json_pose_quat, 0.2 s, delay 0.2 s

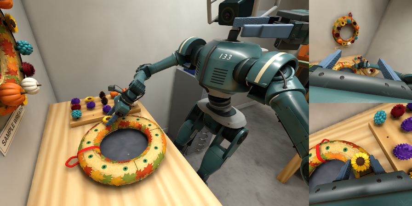R 577 -129 48, 66 -13 -74, -19 -98 0, 54. L 310 218 470, 71 -70 -7, -70 -71 12, 110. Base. Camera 649 443 473, -42 -75 -51, -89 46 5
{"right": {"position": [0.577, -0.129, 0.048], "rotation": [0.035, 0.929, -0.090, 0.357], "gripper": 0.054}, "left": {"position": [0.310, 0.218, 0.470], "rotation": [0.297, 0.691, -0.240, 0.614], "gripper": 0.110}, "base": [0.000, 0.000, 0.000]}

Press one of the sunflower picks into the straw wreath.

{"right": {"position": [0.577, -0.129, 0.053], "rotation": [0.037, 0.929, -0.085, 0.358], "gripper": 0.064}, "left": {"position": [0.309, 0.218, 0.471], "rotation": [0.296, 0.691, -0.240, 0.614]}}
